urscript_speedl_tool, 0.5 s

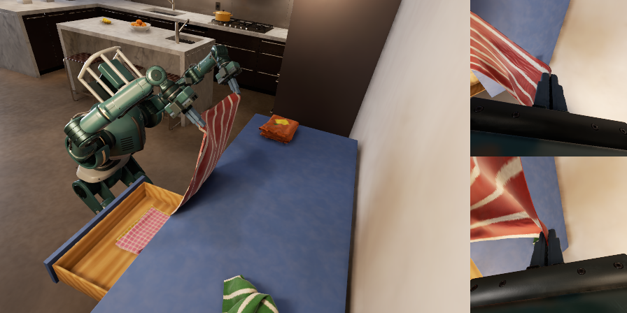R -72 469 844, 72 67 -19, 63 -74 -25, 2. L 53 471 1158, 44 60 -67, 63 -74 -25, 2. Base. Camera 1761, 6 57 82, 100 -10 0

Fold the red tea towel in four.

speedl(in_tool([-0.012, -0.006, 0.128, 0.00, 0.00, 0.00]), a=5) # right
rq_move(254) # right
speedl(in_tool([0.060, -0.004, 0.114, 0.00, 0.00, 0.00]), a=5) # left
rq_move(255) # left
set_base([0.000, 0.000, 0.000])
